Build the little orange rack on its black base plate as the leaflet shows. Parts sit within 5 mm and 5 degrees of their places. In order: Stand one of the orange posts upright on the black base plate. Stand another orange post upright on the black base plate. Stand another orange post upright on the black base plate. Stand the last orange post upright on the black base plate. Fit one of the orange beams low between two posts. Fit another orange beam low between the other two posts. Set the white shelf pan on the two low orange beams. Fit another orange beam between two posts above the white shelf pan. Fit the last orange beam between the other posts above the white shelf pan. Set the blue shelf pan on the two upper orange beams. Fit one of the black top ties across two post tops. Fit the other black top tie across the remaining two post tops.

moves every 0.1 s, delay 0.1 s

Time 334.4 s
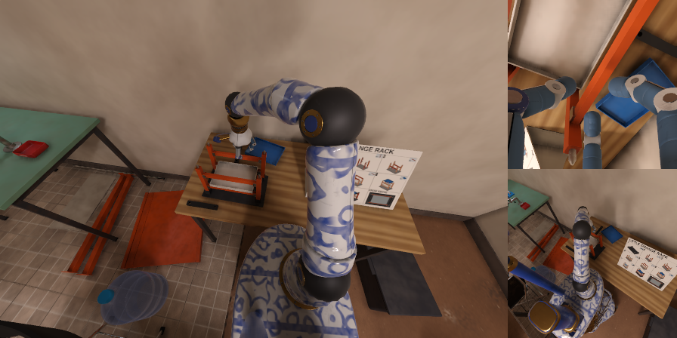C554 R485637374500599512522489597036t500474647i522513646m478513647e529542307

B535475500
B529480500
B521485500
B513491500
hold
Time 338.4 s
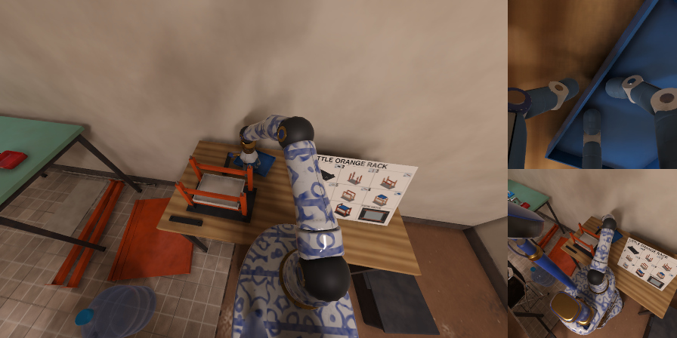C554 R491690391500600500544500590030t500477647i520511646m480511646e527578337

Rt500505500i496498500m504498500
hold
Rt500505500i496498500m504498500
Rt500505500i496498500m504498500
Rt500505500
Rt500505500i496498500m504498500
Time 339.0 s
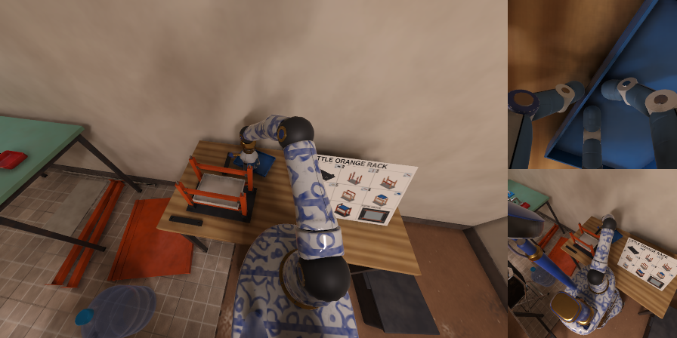C554 R491690391500600500544500590020t500483647i516509646m484509646e527577337

Rt500499500
R500500500i497498501m503498501
Rt500498500i497498501m503498501
Ri496498500m504498500
Ri495497500m505497500
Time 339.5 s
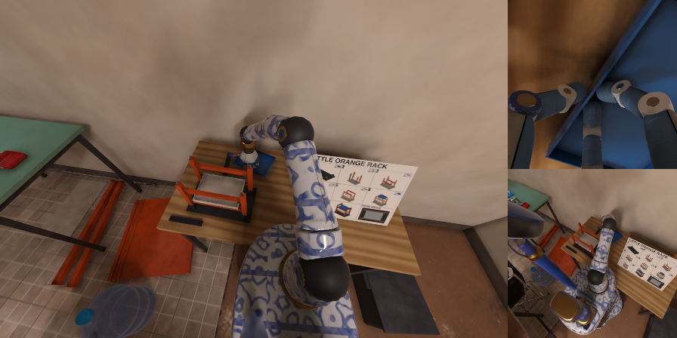C554 R491690391500600500544500590011t500484647i511506647m489506647e527577337

Ri495497500m505497500
Ri496498500m504498500
Rt500502499i498499499m502499499
Rt500514494i485492490m515492490
Rt500524487i473485477m527485477
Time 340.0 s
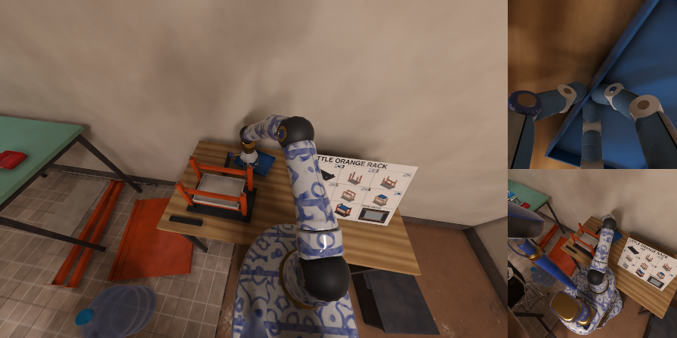C554 R491690391500600500544500590004t500485647i507503647m494503647e527577337

Rt500529481i466481466m534481466
Ri467482467
Ri467482468
Rm533482468
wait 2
R499494497504500498500
R497487495508500496500
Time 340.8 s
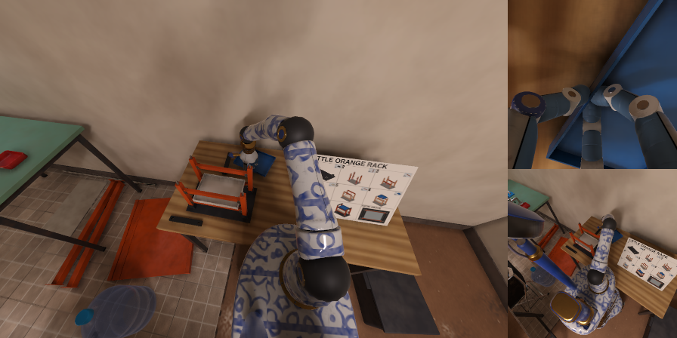C554 R491690390501600501544499590000t500489645i505502645m496502645e527577336

R495481492512500494500
R495477491515500492500t500525483
R494468489513499492500
R494460487509498493500m533480467
R494453487505497495500
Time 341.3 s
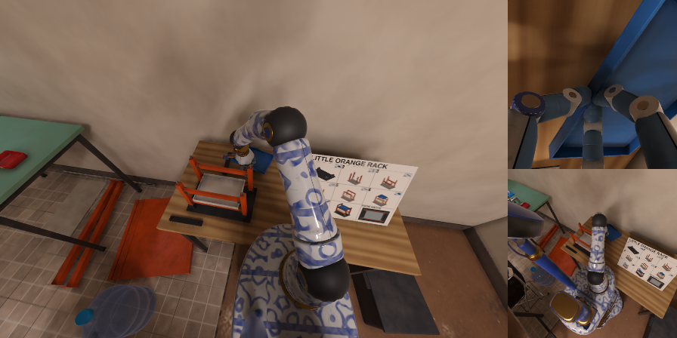C554 R489677386512597522542475587000t500491644i505503646m496503646e516562325

R493448487502497496500
R491447486500497496500
R490447484499497496500
R487448482499496497500
R485450480500496497500
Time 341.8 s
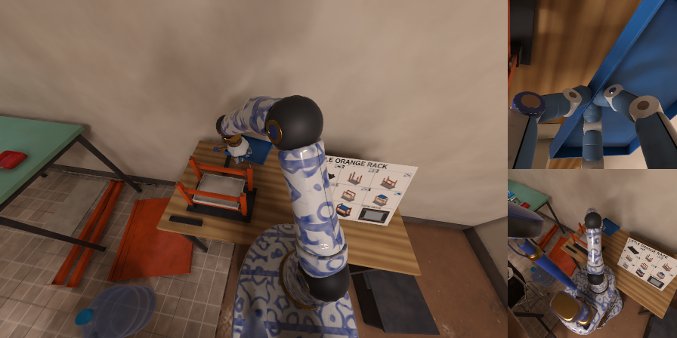C554 R485650379516595526534469589000t500491644i505503646m496503646e516547310

R481454476500495498500
R478458471499495498500
R475466466499494499500
R472474461499494500500
R471484456499494502500
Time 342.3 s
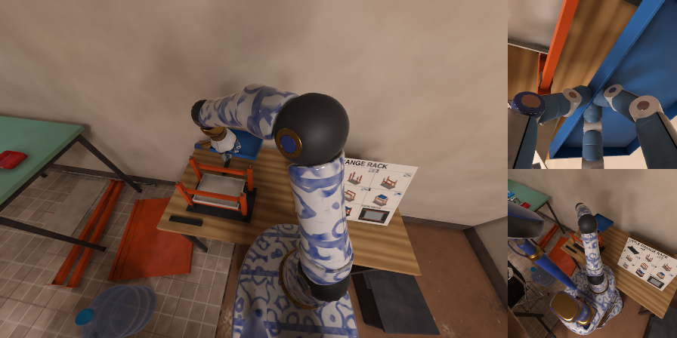C554 R474628363516595528525469592000t500491644i505503646m496503646e518538295

R471493454499494503500
R473502453499495504500
R475509452499495504500
R480515454499496504500
R485519459499497503500
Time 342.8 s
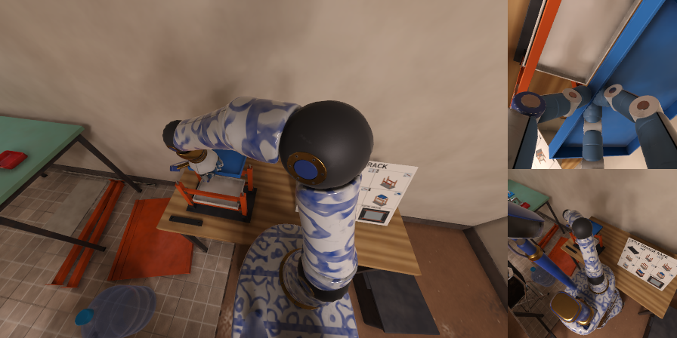C554 R460628338507596528517471594000t500491644i505503646m496503646e518533284

R491521471
R495520484
R499513494
hold
hold
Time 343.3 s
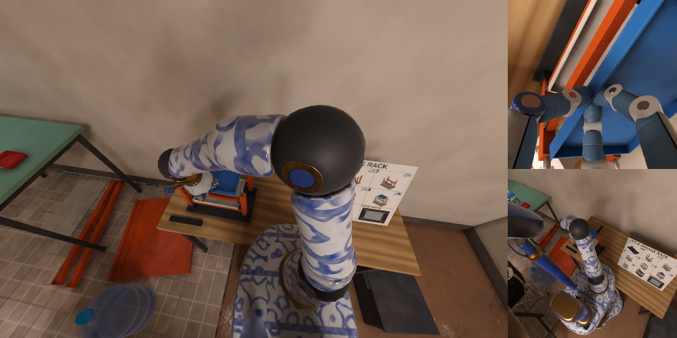C554 R456638327505596527516472595000t500491644i505503646m496503646e516534282

hold
R499502501503501500500
R498506501506502499500
R498510500506501499500
R499512499e495504506
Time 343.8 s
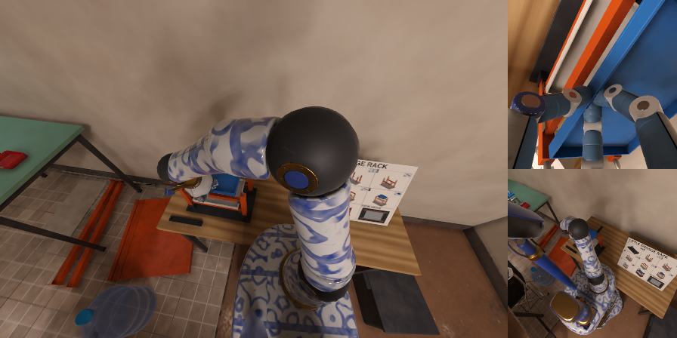C554 R456639328506595531517468593000t500491644i505503646m496503646e515534282

R500512500
R500511500
R500510499
R500509500
R501505501
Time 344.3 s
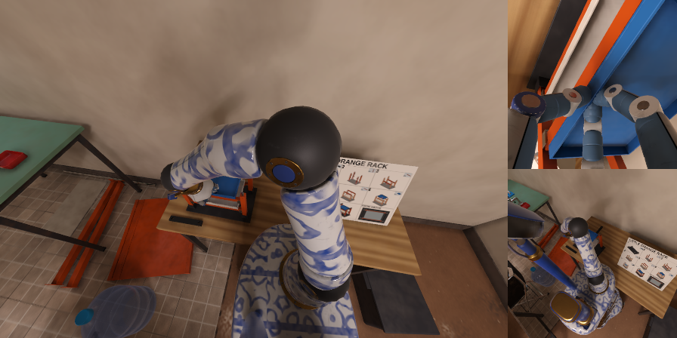C554 R456646328507594533517466592000t500491644i505503646m496503646e512536285

R500502500
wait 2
Ri468481468m532481468
Rt500516490i477486479m523486479
Rt500499498i497498494m502498494
Rt500487502i513507500m486507500
Rt500485503i515508501m485508501
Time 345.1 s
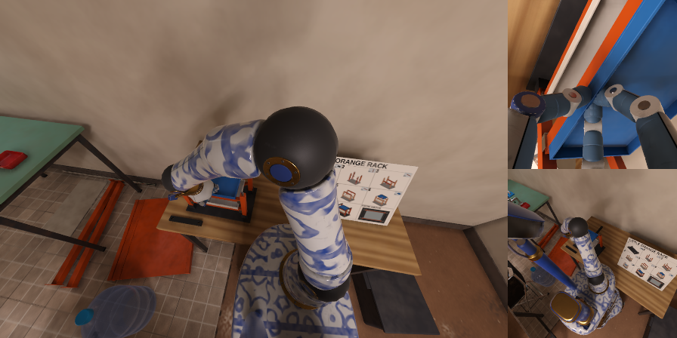C554 R455646328506594533517466592000t500490644i506504645m495504645e511536286

Rt500486504i513507503m486507503
Rt500494502
Rt500499500
Rt500502499
hold
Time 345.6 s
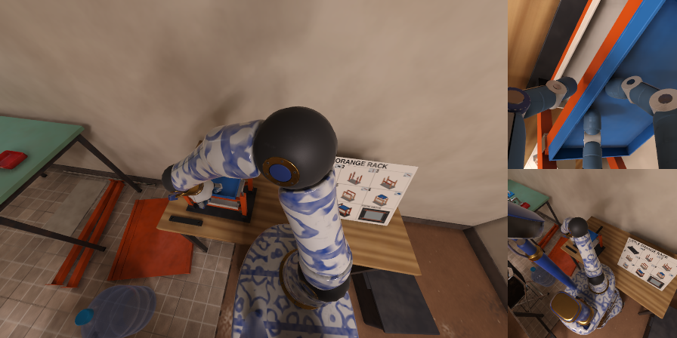C554 R456647328506594534517466592031t500476647i520512647m480512647e511536286

Rt500501500
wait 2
R500488496t500494500i505503500m495503500
R497478492t500490500i509505500m491505500
R487479486497500502500
R474488481494499504500m495503500
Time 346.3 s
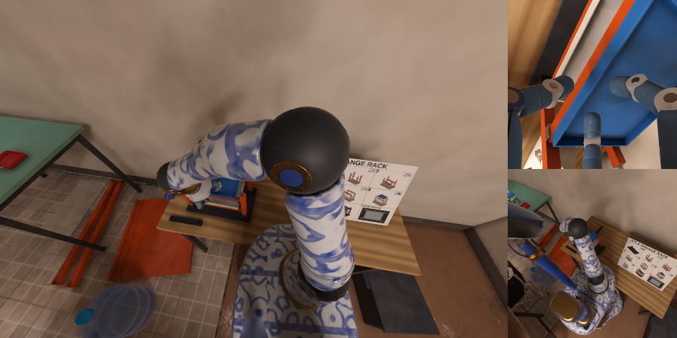C554 R454641325506594533517466593043t500470647i525515647m475515647e513535284

R463502481493499506500
R457514482494498508500
R456522486496498509500
R456526489498498509500
R455527490501498508500
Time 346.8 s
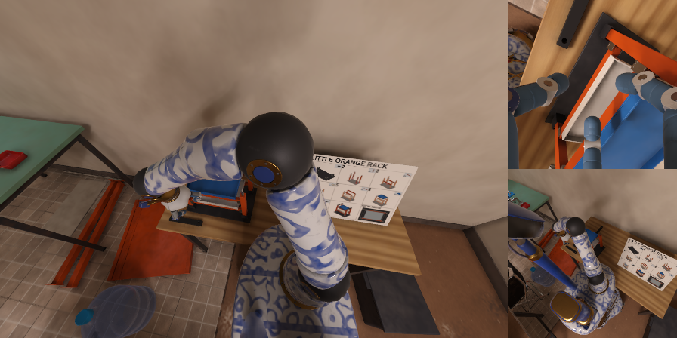C554 R434646316494597524518478596050t500467647i529517647m471517647e506539287

R454527491504498507500
R456525492507499507500
R460523492508499506500
R470519493509498505500
R480515495508498503500
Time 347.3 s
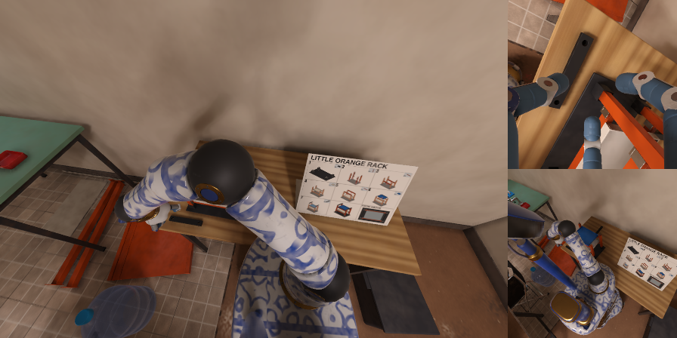C554 R411659311483593532519471594050t500467647i529517647m471517647e488550286

R490507498505499502500
R497502500
hold
hold
R503507503497500499500
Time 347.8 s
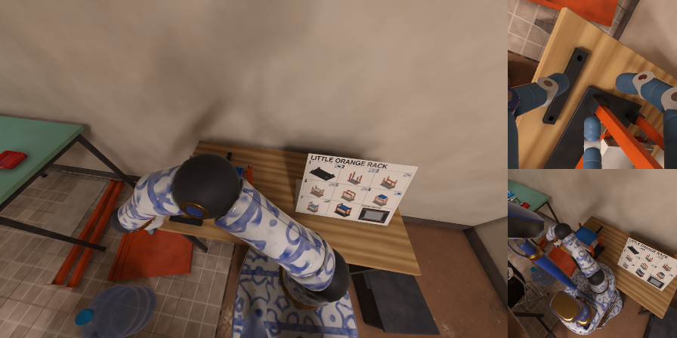C554 R407662310480591537518466592050t500467647i529517647m471517647e482553282

R505514506493500497500
R507521510489500494500
R509525511487500493500
R511528512485500493500
R511529512485500493500
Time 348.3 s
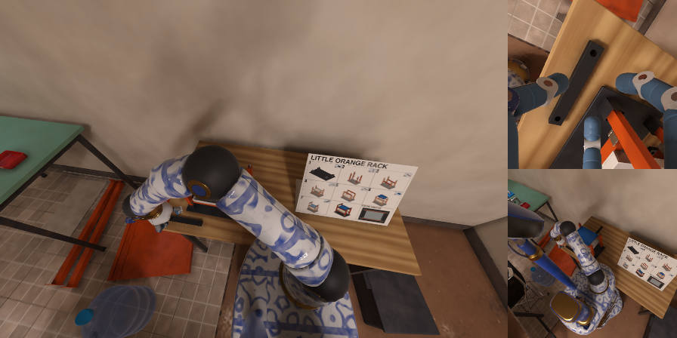C554 R411672314489597522516480597050t500467647i529517647m471517647e481559292

R509526511487500494500e501529535
R508523509489500495500e501527528
R506520506492500496500e499522518
R504518503495500498500
R502517502497500499500
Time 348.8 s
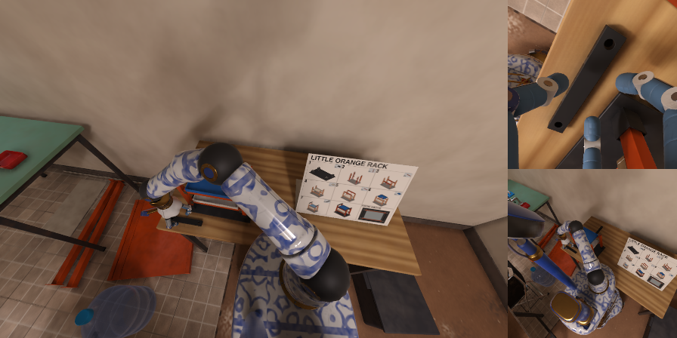C554 R415685318499600502515498599050t500467647i529517647m471517647e481573308

R501517501
R500517501
R500515500
R500508500
hold
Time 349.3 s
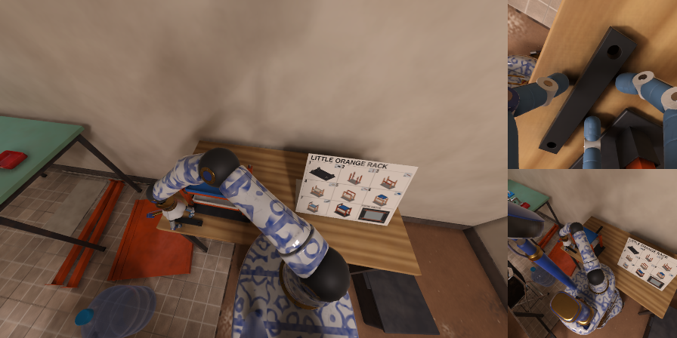C554 R415693318500600500515500599050t500467647i529517647m471517647e479580310

hold
Rt500505500i496497500m504498500
hold
Rt500505500i495497500
Rt500505500i495498500m504498500
Rt500505500i495498500m504498500
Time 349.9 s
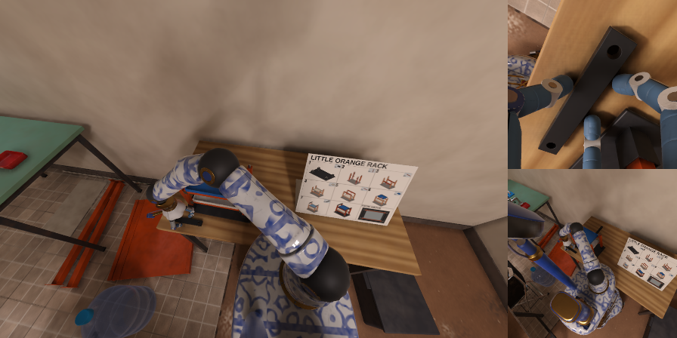C554 R415693319500600500515500599043t500471647i526515647m473515646e478580310

Rt500505500i495497500m504498500
Rt500505500i496497500m504498500
Rt500500499i495497500m504498500
Rt500499500i495496500m504497500
Rm499500500
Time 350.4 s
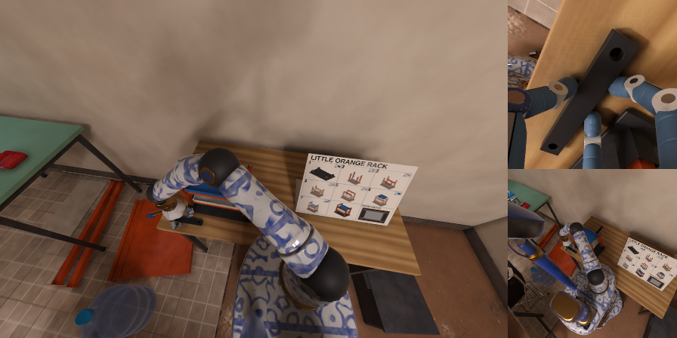C554 R415693319499600500515500599034t500476647i522513647m478513647e479580310

Rt500501500i499499499m500499500
R501502499t500506498i495497497m504497498
Rt500509497i491494496m510494496
Rt500511495i488492494m512492494
Rt500510496i491492495m510493495
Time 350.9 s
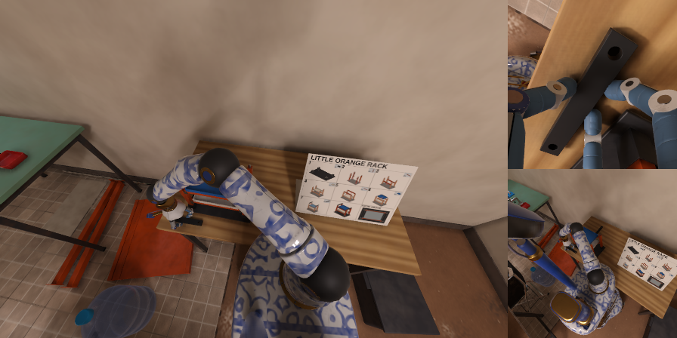C554 R415693318500600500515500599027t500475646i516511646m483511645e479580310

Rt500511496i493492496m505494497
Ri493493496m506494497
hold
hold
R501488501498500500500
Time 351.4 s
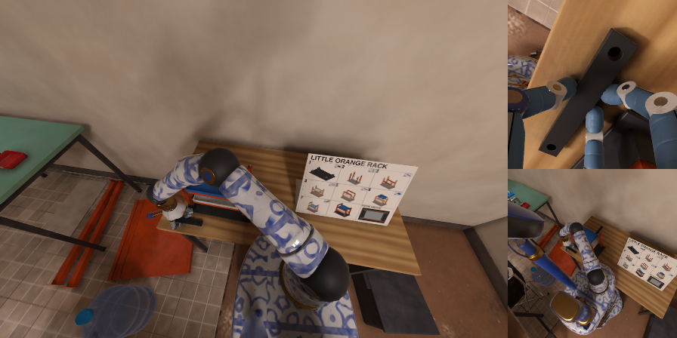C554 R415693318500600500515500599022t500475646i512511644m487511644e479580310

R501475501496499500500
R503465499496496500500
R505461494498492499500i496493497m504494498
R511459483501488498500e515471493
R518459473503484497500
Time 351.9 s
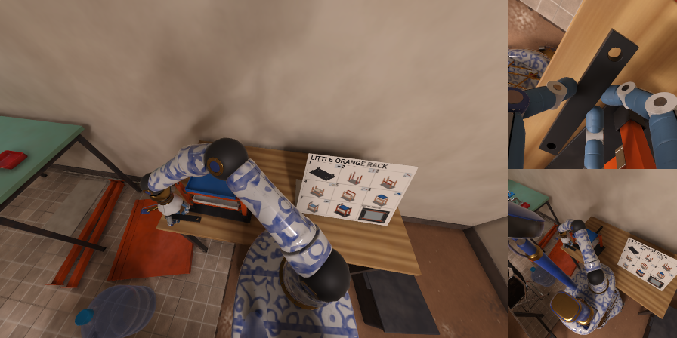C554 R417678316500600495507505600022t500475646i512511644m487510644e484573311

R524460468503482497500
R527462468502482497500
R530463471502481496500
R532463475502481496500i497492497m503493497
R533464480501481496500
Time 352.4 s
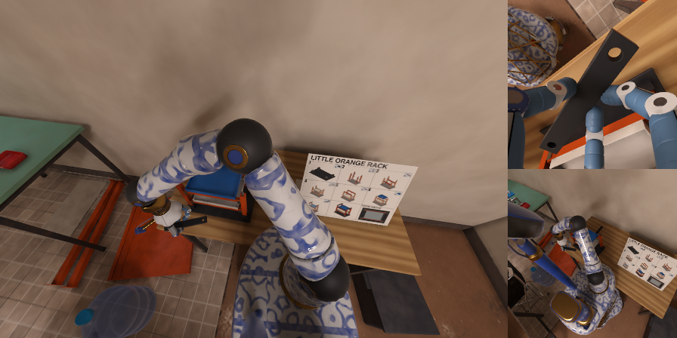C554 R431657301505600502473499596022t500475646i512511644m487510644e495553302

R533465486500481496500
R533467494500480496500
R533469499499480496500
R533471506498480497500e534482488
R533473512498481497500
